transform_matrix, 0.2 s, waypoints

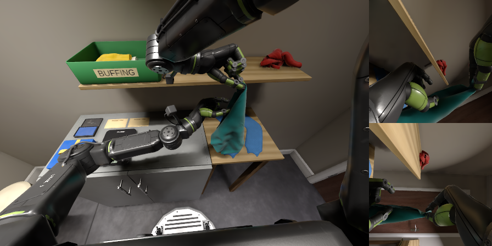R 393 -185 1197, -47 -73 -50, 69 -65 31, 0, tips 12 41 125, 17 53 126, 6 45 63, -10 43 56, -22 42 51. L 422 -179 1099, -11 -97 20, -99 11 -1, 16, tips 14 -25 124, 15 -69 125, 6 -43 74, -10 -40 66, -22 -39 59. Base. Camera 101 -6 1379, 66 -5 -75, -8 -100 0
right matrix: 0.551 0.692 -0.466 0.393 0.200 -0.652 -0.731 -0.185 -0.810 0.310 -0.498 1.197; gripper: 0.000; thumb: 0.012 0.041 0.125; index: 0.017 0.053 0.126; middle: 0.006 0.045 0.063; ring: -0.010 0.043 0.056; little: -0.022 0.042 0.051
left matrix: 0.013 -0.994 -0.110 0.422 0.202 0.110 -0.973 -0.179 0.979 -0.010 0.203 1.099; gripper: 0.016; thumb: 0.014 -0.025 0.124; index: 0.015 -0.069 0.125; middle: 0.006 -0.043 0.074; ring: -0.010 -0.040 0.066; little: -0.022 -0.039 0.059
base: 0.000 0.000 0.000

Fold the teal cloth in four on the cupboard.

right matrix: 0.551 0.692 -0.466 0.393 0.200 -0.652 -0.731 -0.184 -0.810 0.310 -0.498 1.198; thumb: 0.016 0.055 0.120; index: 0.019 0.038 0.120; little: -0.021 0.041 0.051
left matrix: 0.012 -0.994 -0.108 0.424 0.200 0.108 -0.974 -0.187 0.980 -0.010 0.200 1.097; gripper: 0.017; thumb: 0.015 -0.025 0.124; little: -0.021 -0.039 0.059
